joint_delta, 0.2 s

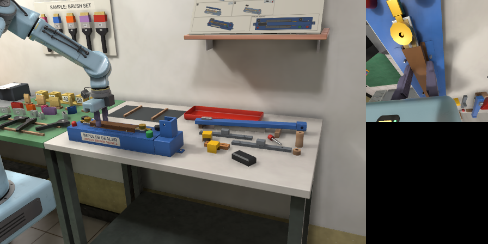R joints -38 57 -53 105 42 61 30, 565 36 69, -2 1 -100, 100 1 -2, 28. Torso joints 534. Base. Camera -286 -693 454, 84 41 -35, 42 -90 -5

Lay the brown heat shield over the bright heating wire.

R500500500500500500500496
